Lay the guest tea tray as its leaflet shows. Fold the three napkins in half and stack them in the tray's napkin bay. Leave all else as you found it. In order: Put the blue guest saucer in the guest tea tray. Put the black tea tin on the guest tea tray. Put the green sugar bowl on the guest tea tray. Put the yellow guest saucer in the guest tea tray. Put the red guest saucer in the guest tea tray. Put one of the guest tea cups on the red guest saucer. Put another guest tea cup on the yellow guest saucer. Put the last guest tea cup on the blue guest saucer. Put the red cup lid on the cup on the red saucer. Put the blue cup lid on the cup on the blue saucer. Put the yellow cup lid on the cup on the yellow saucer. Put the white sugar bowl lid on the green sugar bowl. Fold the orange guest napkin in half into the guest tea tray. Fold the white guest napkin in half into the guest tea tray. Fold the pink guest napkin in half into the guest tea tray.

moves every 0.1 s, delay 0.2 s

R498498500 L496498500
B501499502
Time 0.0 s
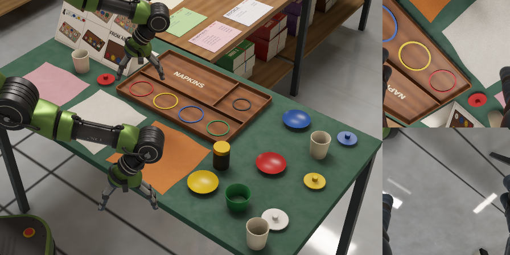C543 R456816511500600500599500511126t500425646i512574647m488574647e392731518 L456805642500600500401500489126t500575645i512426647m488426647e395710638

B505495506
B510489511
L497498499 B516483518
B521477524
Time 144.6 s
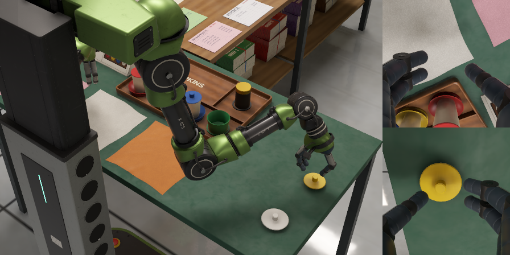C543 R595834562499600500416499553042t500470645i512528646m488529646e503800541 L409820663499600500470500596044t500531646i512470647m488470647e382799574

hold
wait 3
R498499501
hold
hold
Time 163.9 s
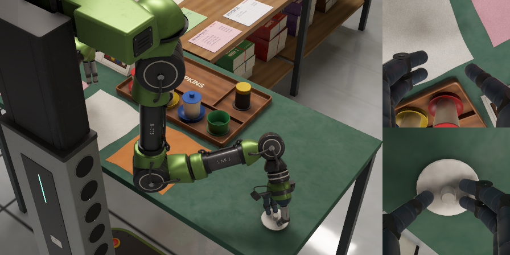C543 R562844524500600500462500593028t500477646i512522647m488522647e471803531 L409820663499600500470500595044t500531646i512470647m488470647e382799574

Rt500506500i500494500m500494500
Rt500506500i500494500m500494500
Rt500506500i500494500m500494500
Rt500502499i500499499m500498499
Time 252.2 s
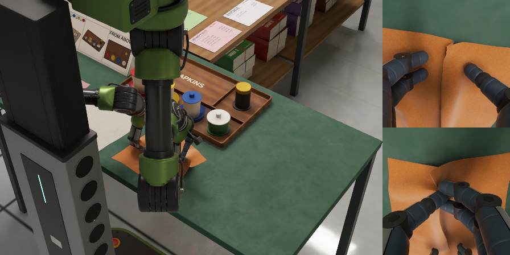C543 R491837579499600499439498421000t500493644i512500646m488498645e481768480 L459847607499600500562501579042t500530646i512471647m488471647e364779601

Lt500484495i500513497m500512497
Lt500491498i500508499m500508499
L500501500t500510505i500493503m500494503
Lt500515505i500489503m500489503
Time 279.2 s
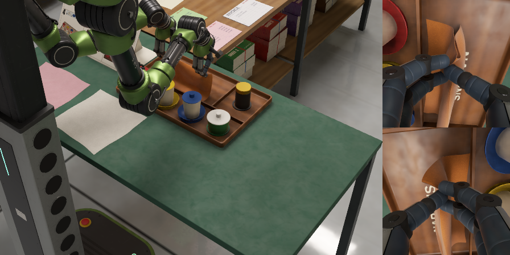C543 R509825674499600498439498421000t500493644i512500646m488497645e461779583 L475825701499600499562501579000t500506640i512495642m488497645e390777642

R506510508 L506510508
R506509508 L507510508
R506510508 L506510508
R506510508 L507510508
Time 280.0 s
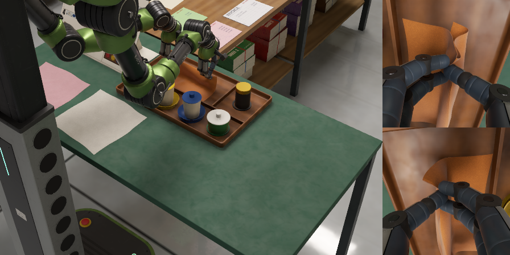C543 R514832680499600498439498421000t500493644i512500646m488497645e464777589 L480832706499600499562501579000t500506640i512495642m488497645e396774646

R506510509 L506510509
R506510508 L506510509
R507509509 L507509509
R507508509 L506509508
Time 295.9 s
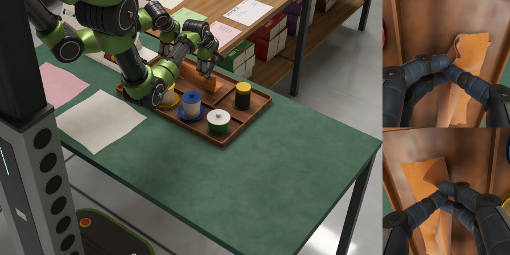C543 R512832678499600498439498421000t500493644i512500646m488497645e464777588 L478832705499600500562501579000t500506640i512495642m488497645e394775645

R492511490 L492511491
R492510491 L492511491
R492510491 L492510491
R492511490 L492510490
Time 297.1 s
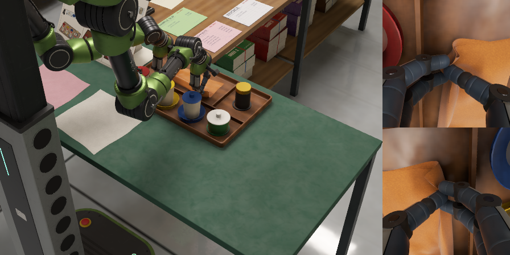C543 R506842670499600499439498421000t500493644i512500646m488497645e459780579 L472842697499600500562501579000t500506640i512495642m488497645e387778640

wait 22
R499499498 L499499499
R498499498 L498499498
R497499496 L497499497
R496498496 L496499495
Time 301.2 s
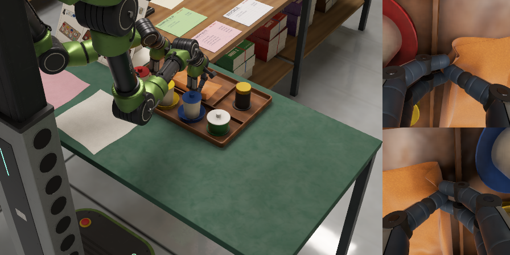C543 R504842667499600499439498421000t500493644i512500646m488497645e457781575 L469842693499600500562501579000t500506641i512495642m488497645e383780637

Ri500514501m500514502 Lt500511503i500491502m500489501
Rt500496501i500506501m500507501 Lt500504501i500496501m500495501
Lm500499500
Rt500501500i500499500 Lt500499500i500499500
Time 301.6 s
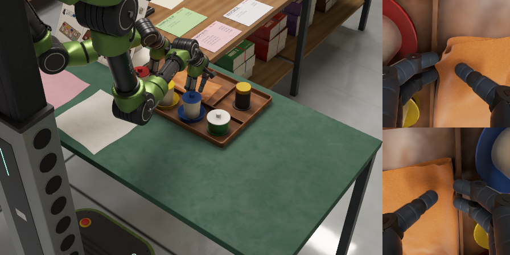C543 R504842667499600498439498421021t500480645i512519646m488518646e457781575 L469842693499600500562501579022t500520646i512481647m488481646e384780637

hold
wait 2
R499495500 L500495499m500501500
R499489500 L500490500
R499482500 L500482500
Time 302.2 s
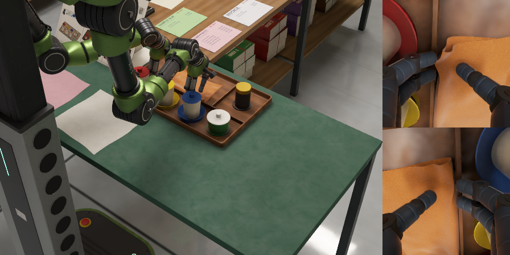C543 R504842667499600498439498421022t500480646i512520647m488519647e457781575 L469842693499600499562501579023t500520646i512481646m488481646e384780637

R499476500 L500476500i500501500
R500472500 L500471500
R500469500 L500469500
R500468501 L500468500
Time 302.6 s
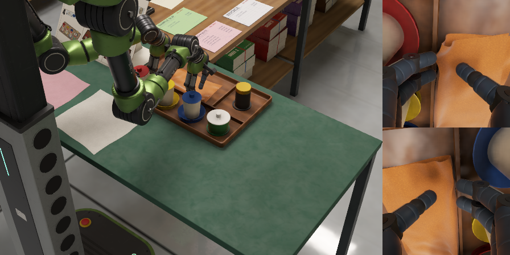C543 R504837667499600499439498421022t500480646i512520647m488519647e457781575 L469837694499600500562501579022t500520646i512480646m488481646e383780637

R500467501 L501467500
R500467500 L500467500
R500467500 L500467500
R500470499 L500470500
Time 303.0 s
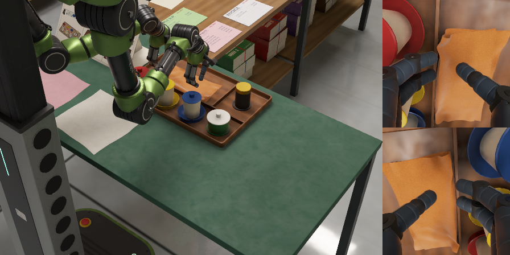C543 R504827667499600499439498421022t500480646i512520647m488519647e457781576 L470827694499600500562501579022t500520646i512481646m488481646e384779637

R500474500 L500473500
R499480500 L500480500
R499485500 L500485500
R499491500
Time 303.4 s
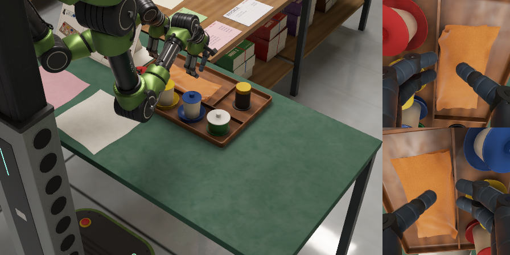C543 R504817667499600499439498421022t500480646i512520647m488519647e458781578 L470817694500600500562501579022t500520646i512481646m488481646e386779638

L499495500
hold
hold
hold
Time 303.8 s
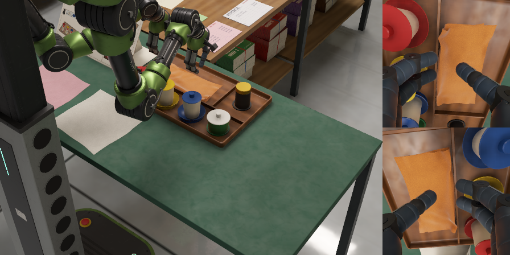C543 R504813667499600499439498421022t500480646i512520647m488519647e459781579 L470813694499600499562501579022t500520646i512481646m488481646e386779639

R493499495m500501500 L494500495i500499500m500499500
R486499491t500498500i500501500m500502500 L487500491t500502500i500498500m500498500
R477499485500501500500 L477500485500501500500
R469499481t500497500i500503500m500503500 L470499481t500503500i500497500m500497500
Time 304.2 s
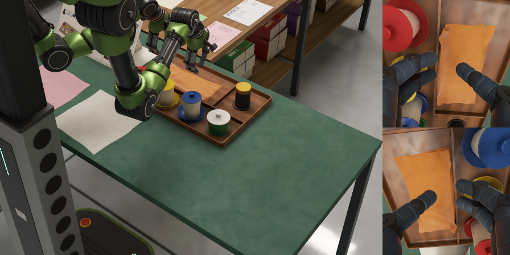C543 R503813667499600498439498421022t500480646i512520647m488519647e458781579 L469813694499600499562501579022t500520646i512481646m488481646e386779639

R463499477500502500500 L464499476
R459499475t500497500i500503500m500503500 L462499474500501500500t500503500i500497500m500496500
R458499475 L460499473500502500500
R458500474500501500500t500497500i500503500m500503500 L460500474t500503500i500497500m500497500
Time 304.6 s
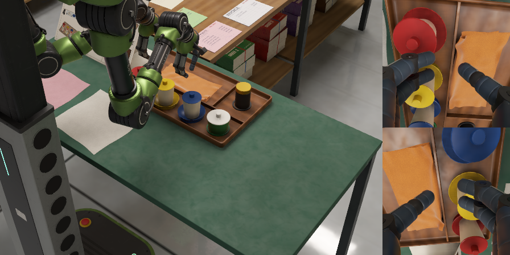C543 R494813661499600499438498422028t500477646i512522647m488522647e454782572 L460813687500600500562501578028t500523646i512478646m488478646e378781634

R458500474500502500500 L459500473m500498500
R457500474t500497500i500503500m500503500 L459500473500501500500t500503500i500496500m500497500
R457499474 L459500473500502500500i500497500
R457500474500501500500t500497500i500503500m500503500 L459500473t500503500i500497500m500497500
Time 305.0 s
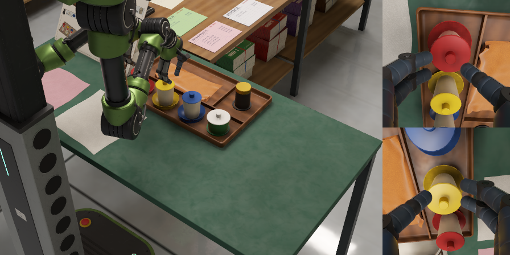C543 R480813652499600499436499423034t500474646i512525647m488525647e449783561 L447813679500600500564500577034t500526646i512475647m488475647e365783627

R458501474500501500500 L459502474
R458504474500501500500 L459504474
R458507474500501500500 L460507475
R458510474 L460510476
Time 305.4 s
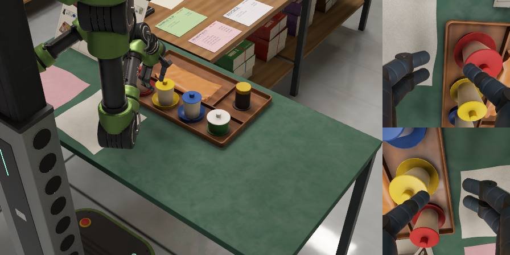C543 R466813644500600499435499424039t500471646i512527647m488528647e448783550 L433814670500600500565500576040t500529646i512472647m488472647e351783619

R459512475 L460513477
R459514475 L459514477
R459515475 L459514477
R459515476 L459515477
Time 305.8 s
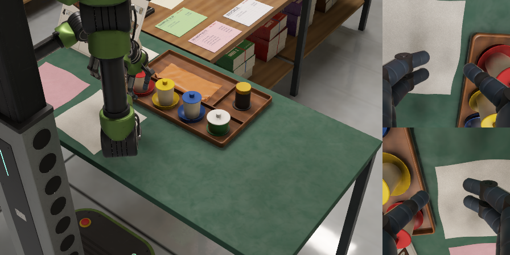C543 R452817636500600500435500424040t500471646i512528647m488528647e450782540 L420817662500600500565500576040t500529646i512472647m488472647e336779612

R459515476 L460515477500501500500
R460516476 L461516477
R463520477 L464520479
R468525480 L468525482
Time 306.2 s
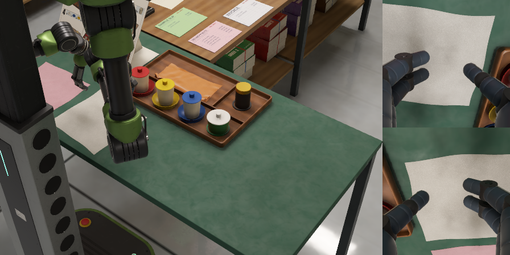C543 R439822627500600500435500424040t500471646i512528647m488528647e456780535 L407822654500600500565500576040t500529646i512472647m488472647e320772605

R478530486 L478530488
R488531492 L488531493
R496527497 L496527497
R499521499 L499520499
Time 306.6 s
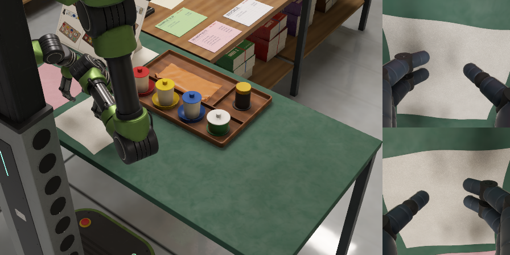C543 R429830621501600500435500424040t500471646i512528647m488528647e462780535 L397830649500600500565500576040t500529646i512472647m488472647e308764601

R500513500 L500512500
hold
hold
hold
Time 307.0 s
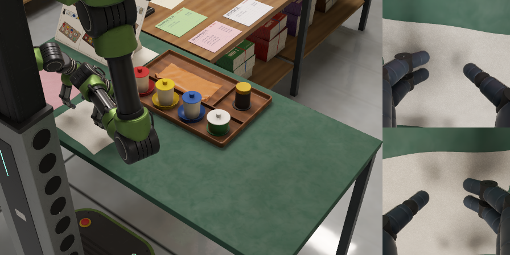C543 R428837621500600499435499424040t500471646i512528647m488528647e463780535 L397837649500600500565500576040t500529646i512472647m488472647e308764601

hold
hold
hold
R501500500 L501500500
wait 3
R501502500 L501502500
R501504500 L501504501
R501507500 L501507501
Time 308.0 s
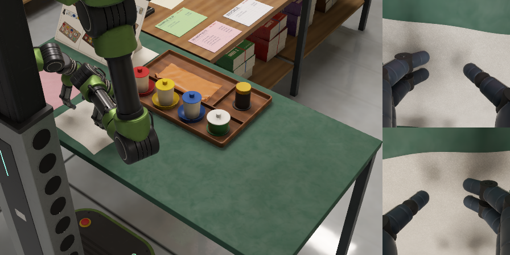C543 R429837621500600499435499424040t500471646i512528647m488528647e463780535 L397837649500600500565500576040t500529646i512472647m488472647e308764601

R501509500 L501509502499500501500
R502511500 L501511502
R502512499 L502512502
R501513499 L501513501
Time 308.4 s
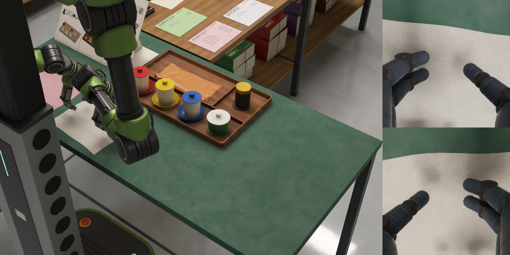C543 R429839621500600499435499424040t500471646i512528647m488528647e463780535 L397839649500600500565501576040t500529646i512472647m488472647e309765601

R501513499 L501513500
R500512500 L500512500
R500510500 L500511500
R500508500 L500508500
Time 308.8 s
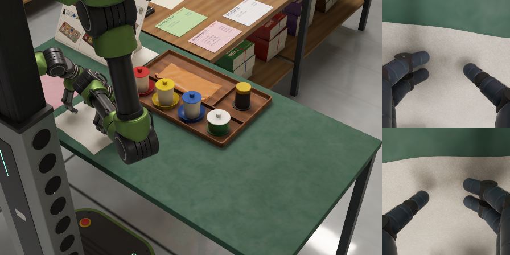C543 R429843621500600499435499424040t500471646i512528647m488528647e462780535 L398843649499600499565501576040t500529646i512472647m488472647e311766601

R500506499 L500506500
hold
hold
hold
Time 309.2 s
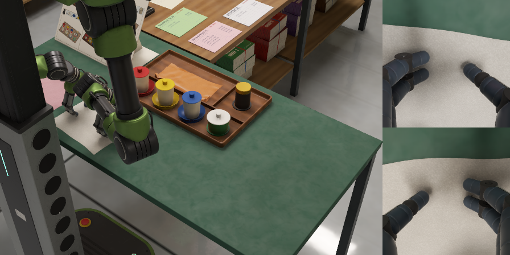C543 R429846621500600499435499424040t500471646i512528647m488528647e462780535 L398846649499600499565501576040t500529646i512472647m488472647e312767601

hold
R500501500
R500502500 L500501500
L500502500
R500502500
R500503500
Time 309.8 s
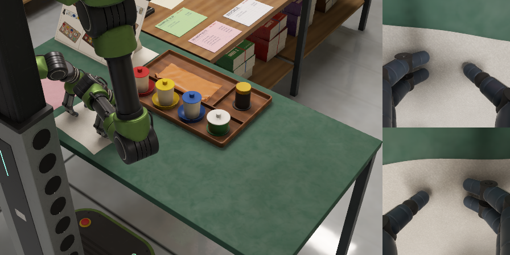C543 R429847621500600499435499424040t500471646i512528647m488528647e462780535 L398847650499600499565501576040t500529646i512472647m488472647e312767601

hold
R500502500
Rt500504500i500496500m500496500 Lt500495500i500504500m500504500
Rt500505500i500495500m500495500 Li500505500m500505500
R500501500i500495500 Lt500494500i500505500m500505500
Rt500503500i500495500m500494500 Lt500494500i500505500m500505500
